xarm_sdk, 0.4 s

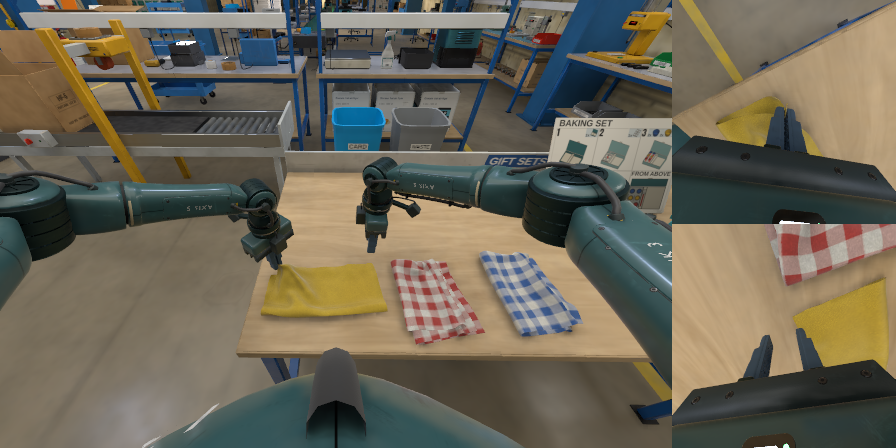R 567 -93 66, 0 1 -100, -100 5 0, 34. L 512 154 48, 0 -2 -100, 78 -63 1, 3. Base. Head 0 43. Camera 112 0 556, 73 0 -68, 0 -100 0
right.set_servo_cartesian([566.9, -92.8, 66.3, 180.0, 0.5, -92.8])
right.set_gripper_position(261)
left.set_servo_cartesian([512.0, 153.6, 47.9, 179.5, 0.7, 51.1])
left.set_gripper_position(22)
base.move(0.0, 0.0, 0.0)
head.move(0.0, 42.9)

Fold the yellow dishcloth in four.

right.set_servo_cartesian([566.9, -92.7, 66.2, 180.0, 0.4, -92.8])
left.set_servo_cartesian([483.0, 166.8, 61.7, 179.6, 0.8, 51.1])
left.set_gripper_position(36)
base.move(0.0, -0.1, 0.0)
head.move(0.1, 42.9)
